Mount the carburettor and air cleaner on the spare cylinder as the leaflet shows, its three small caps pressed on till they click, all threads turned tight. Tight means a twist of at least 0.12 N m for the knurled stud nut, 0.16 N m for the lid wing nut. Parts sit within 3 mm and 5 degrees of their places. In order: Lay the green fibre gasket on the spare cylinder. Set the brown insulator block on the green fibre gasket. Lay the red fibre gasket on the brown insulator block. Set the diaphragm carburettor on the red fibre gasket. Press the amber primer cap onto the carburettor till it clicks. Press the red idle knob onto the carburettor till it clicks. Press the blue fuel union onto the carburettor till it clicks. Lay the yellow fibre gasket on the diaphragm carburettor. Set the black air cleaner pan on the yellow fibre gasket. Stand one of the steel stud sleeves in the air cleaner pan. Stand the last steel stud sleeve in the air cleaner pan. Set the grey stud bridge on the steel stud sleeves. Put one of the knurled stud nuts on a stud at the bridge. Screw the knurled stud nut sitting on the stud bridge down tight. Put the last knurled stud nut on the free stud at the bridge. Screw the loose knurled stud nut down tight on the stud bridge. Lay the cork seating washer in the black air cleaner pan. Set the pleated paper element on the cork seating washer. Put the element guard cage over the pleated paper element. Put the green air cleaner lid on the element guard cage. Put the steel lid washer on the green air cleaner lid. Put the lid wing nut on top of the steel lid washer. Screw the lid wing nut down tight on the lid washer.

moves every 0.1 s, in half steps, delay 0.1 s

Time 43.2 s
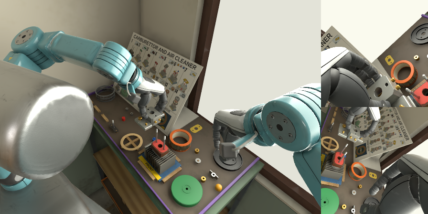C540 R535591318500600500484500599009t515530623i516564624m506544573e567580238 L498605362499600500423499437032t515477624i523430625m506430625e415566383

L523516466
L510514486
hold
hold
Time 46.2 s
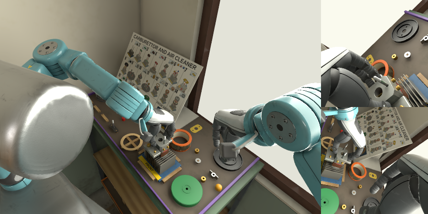C540 R535591318500600500484500599015t515526624i515568625m506544574e567580238 L503624353499600500422499437036t515479625i524428625m506428625e426574382

Lt500502500i500497500m500497500
Lt500506500i500495500m500495500
Lt500505500i500496500m500496500
Lt500503500
hold
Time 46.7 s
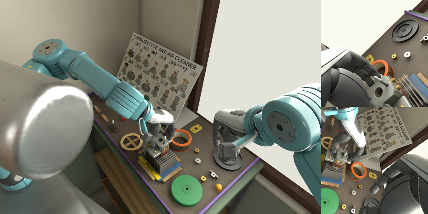C540 R535591318500600500484500599015t515526624i515568625m506544574e567580238 L503624353499600500422499437045t515484625i524423625m506423625e426574382

R507514503500510500500 L495490507500504500500
R515540506500526500500 L487474518500514500500e465486512
R526570510500542500500 L473458537500528500500
R535592515500556500500 L458448557500544500500
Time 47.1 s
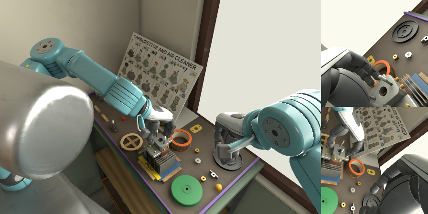C540 R537595318500600500493500600015t515526624i515568625m506544574e567581237 L502622355499600500419499441047t515484625i524423625m506423625e422572383

R541606518500566500500 L448444571498554500500
R544612519500570500500e503518504 L445442577498558498500
R543610517500570498500 L445440577500558498500
R541606516502568498500 L445438577502558500500
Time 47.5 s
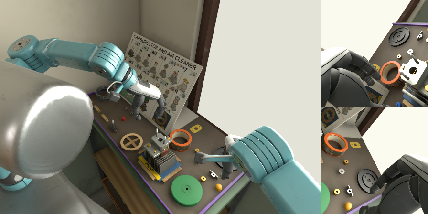C540 R545617322499600500539501592015t515526624i515568625m506544574e567586235 L492610369500600499403499474047t515484625i524423625m506423625e402575390

R535596515502558498500 L447440575502558502500
R528576512500546500500 L449444573500556502500
R519548507500530500500 L455452562500550500500
R509520505500514498500 L465464548500540500500
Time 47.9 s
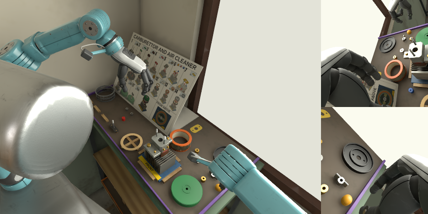C540 R553637325499600500574500567015t515526624i515568625m506544574e569590243 L480597385500600500401500516047t515484625i524423625m506423625e392579392

L478478530502526502500
R500500500 L492490511
hold
hold
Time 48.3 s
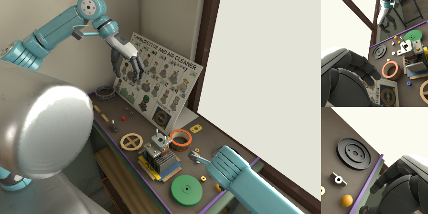C540 R554640326500600500578500563015t515526624i515568625m506544574e570591245 L475591392500600500407500536047t515484625i524423625m506423625e393579392

L500500500500500500500
hold
hold
R493516507
R488532516
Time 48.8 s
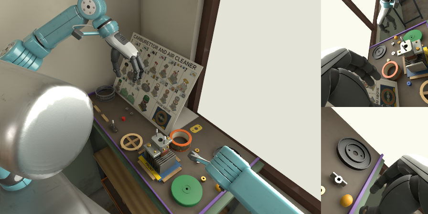C540 R554640326500600500578500563015t515526624i515568625m506544574e570591245 L475591392500600500407500536047t515484625i524423625m506423625e393579392

R487540518
R486540516e502506528
R491534509e501504520 L500500500
R499524504
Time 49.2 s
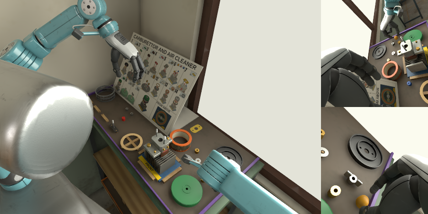C540 R551649329500600500578500563015t515526624i515568625m506544574e570592251 L475591392500600500407500536047t515484625i524423625m506423625e393579392

R500514500
hold
hold
Rt500502500i500499500
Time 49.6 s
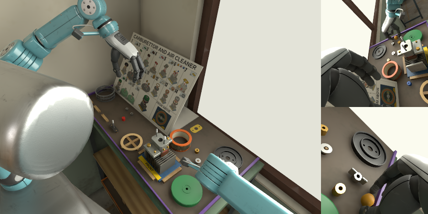C540 R551651329500600500578500563015t515526624i515568625m506544574e570593252 L475591392500600500407500536047t515484625i524423625m506423625e393579392

Rt500505500i500497500
hold
Rt500504500i500496500
Rt500503500i500496500
Rt500503500
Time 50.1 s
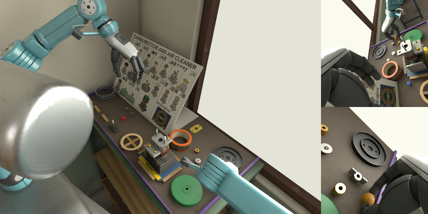C540 R551651329500600500578500563009t515530624i515565625m506544574e570593252 L475591392500600500407500536047t515484625i524423625m506423625e393579392

Rt500499500i500501500
Rt501511497i502489497m500500498
Rt503523491i504477491m500500497
Rt504532485i506468485
Rt504531486m500500497
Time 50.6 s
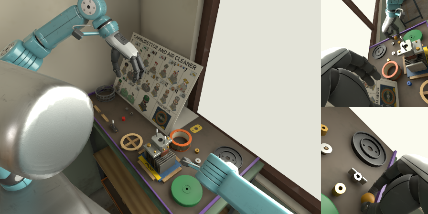C540 R551651329500600500578500563005t515533624i516562625m506544572e570593252 L475591392500600500407500536047t515484625i524423625m506423625e393579392

Rm500500497
Rm500500497
Rm500500497
Rm500500497
hold
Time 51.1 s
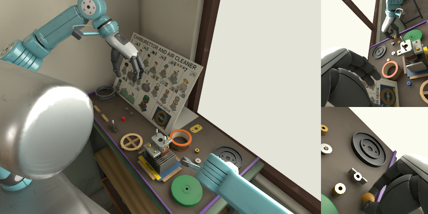C540 R551651329500600500578500563004t515534623i515562625m507544569e570593252 L475591392500600500407500536047t515484625i524423625m506423625e393579392

Rm500500497 Lt500502500i499496501m500504498
Lt500511501i497486501m499520487
Lt500521500i495481500m499528471
Rm500501498 Lt501523499i495477498m500528458
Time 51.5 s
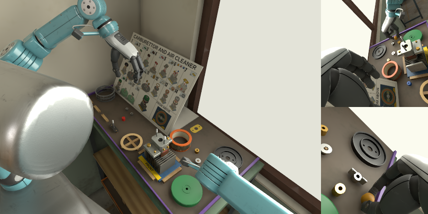C540 R551651329500600500578500563004t515534623i515562625m507544565e570593252 L475591392500600500407500536050t515490625i522414627m505435618e393579392

Lt500518497i494484497m501514464
Lt500510498m501505478
hold
Lm500501497
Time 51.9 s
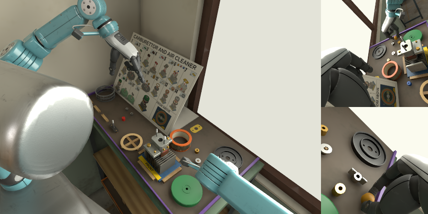C540 R551651329500600500578500563004t515534623i515562625m507545563e570593252 L475591392500600500407500536071t515512623i515395624m506456576e393579392

hold
R500496500500498500500 Lt500497501i500503501m500500499
R496472503500490500500 Lt500492501i500508501
R491444506500480500500 Lt500489501i500513501
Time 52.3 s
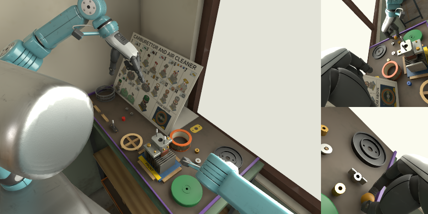C540 R551650329500600500577500564004t515534623i515562625m507545563e570593251 L475591392500600500407500536069t515511623i515397625m506457575e393579392

R470420513500470500500 Lt500488501i500511500
R445410521500464500500 Lt500488500
R425410528500464500500e494450539 Lt500488500i500506499
R416416532500468500500e492444554 Lt500489500i500511500
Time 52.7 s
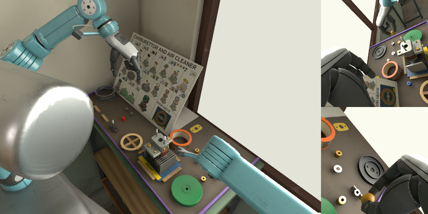C540 R542633333500600500560500580005t515534623i515562625m507545563e570588251 L475591392500600500407500536048t515496625i515410625m506456574e393579392

R410424534500470502500e484444563 Lt500488500i500512500
R408430535500472502500 Lt500489500i500512500
R405434537500470500500 Lt500491500i500512500
R401438538500466500500 Lt500491500i500512500
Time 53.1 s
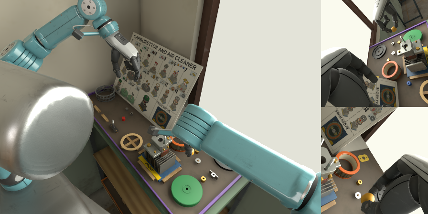C540 R522617340500600500541500591005t515534624i515562625m507545563e567575265 L475591392500600500407500536027t515483625i515424625m506456574e393579392

R397452539500460500500 Lt500491500i500505500
R397476539500452502500 Lt500498500
R414522532500448502500e484510553 Lt501494498i501509498m500500499
R441564524502448502500e499536535 Lt500498500i500503500m501500500
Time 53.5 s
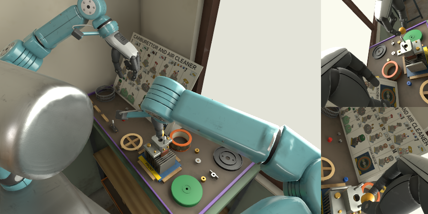C540 R500609348501600500510500600005t515534624i515562625m507545563e560568281 L475591392500600500407500536016t515475625i515432626m506456574e393579392

R469572511502460502500 Lt500495499i500505499m500500499
R490558504500476502500 Lt501486497i501511497m500500498
R500534500500490500500 Lt500501500i500499500m500500501
Lt501495499i501505499m500500499
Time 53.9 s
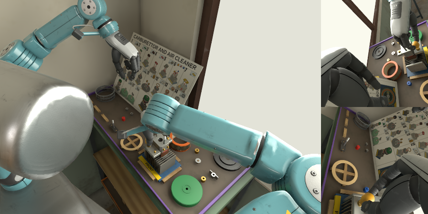C540 R494622350500600500485500599005t515534624i515562625m507545563e560576286 L475591392500600500407500536002t516466623i516442623m506456573e393579392

Lt500507502i499492502m500500502
Lt500504501
hold
R500504500502500502500
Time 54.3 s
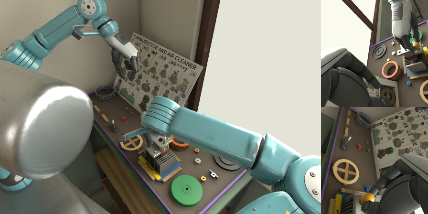C540 R494622350500600501484499599005t515534624i515562625m507545563e560577286 L475591392500600500407500536010t516471624i516436625m506456574e393579392

R500506500
R502510500
R502512502
R500512500
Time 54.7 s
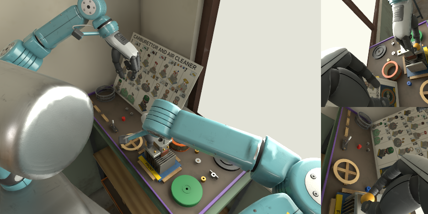C540 R494624350500600502484498599005t515534624i515562625m507545563e561578286 L475591392500600500407500536011t515472624i516435625m506456575e393579392

R500510500
R500512500
R500512500
R500516500
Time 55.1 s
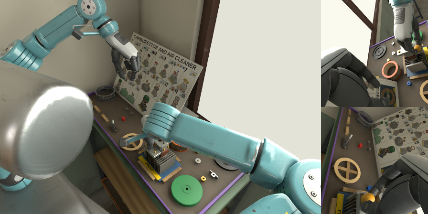C540 R494626350500600502484498599005t515534624i515562625m507545563e561579286 L475591392500600500407500536011t515472624i516435625m506456575e393579392

R500520500
hold
hold
R502510500
R500500500
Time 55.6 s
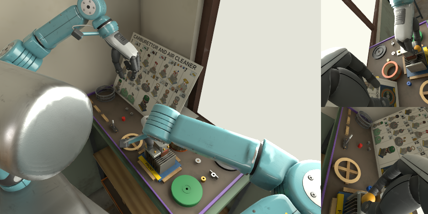C540 R494626350500600503484497599005t515534623i515562624m507545563e561580286 L475591392500600500407500536011t515472624i516435625m506456575e393579392

R500494500
R500488500
hold
R500494498
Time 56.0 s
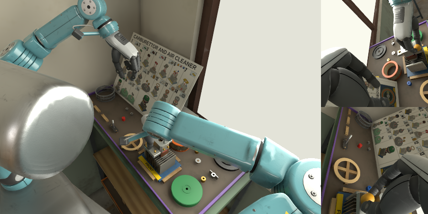C540 R494625350500600501485499599005t515534624i515562625m507545563e561579286 L475591392500600500407500536011t515472624i516435625m506456575e393579392

hold
hold
R500502500
R500506500t502523490i504477490
R500506498t500508498i501492498
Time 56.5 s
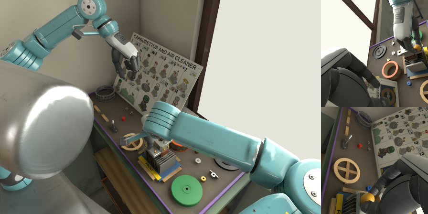C540 R495625350500600502485498599005t515534624i515562625m507545563e561579286 L475591392500600500407500536011t515472624i516435625m506456575e393579392

Rt500499500i500501500
Rt500499500i500501500
Rt500499500i500502500
Rt500498500i500502500
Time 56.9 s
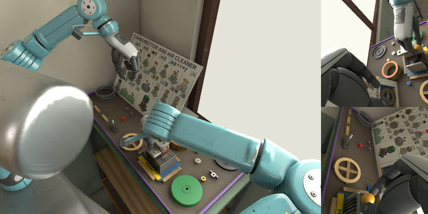C540 R494626350500600502484498599008t515531624i515564625m507545563e561579286 L475591392500600500407500536011t515472624i516435625m506456575e393579392

Rt500496500i500504500
hold
Rt501496500i500502500m500499502
Rm500499505
R500496500t500498500m500500506 L500504502
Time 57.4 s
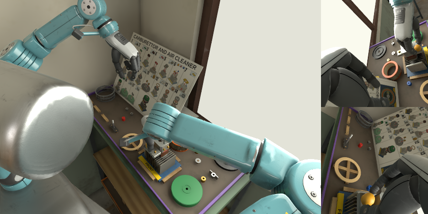C540 R494626350500600502484498599014t515528624i515568625m507545564e561579286 L475591392500600500407500536011t515472624i516435625m506456575e393579392

R504472497m500500506 L496526511e488506502
R513444492m499499505 L491554522
R532426475m499499504 L487582530
R556422457498500500500m500500503e520472420 L484600539
